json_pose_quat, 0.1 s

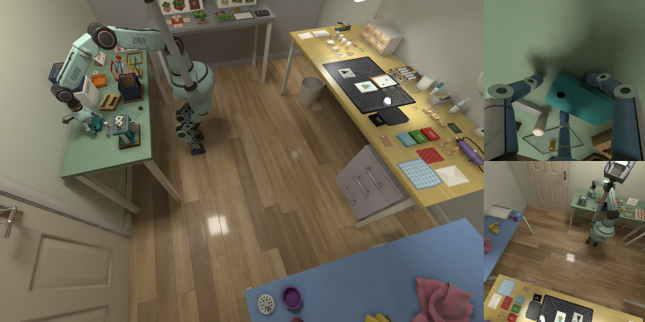R 492 383 839, -3 3 -100, 8 -100 -4, 77, tips 0 -46 147, 41 23 147, -41 23 147. Base. Camera -240 1318 1760, -10 -50 -86, -98 18 1
{"arm": {"position": [0.492, 0.383, 0.839], "rotation": [0.017, -0.999, -0.041, 0.012], "gripper": 0.077, "thumb": [0.000, -0.046, 0.147], "index": [0.041, 0.023, 0.147], "middle": [-0.041, 0.023, 0.147]}, "base": [0.000, 0.000, 0.000]}

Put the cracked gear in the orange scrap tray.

{"arm": {"position": [0.492, 0.383, 0.841], "thumb": [0.000, -0.047, 0.147], "middle": [-0.040, 0.023, 0.147]}}
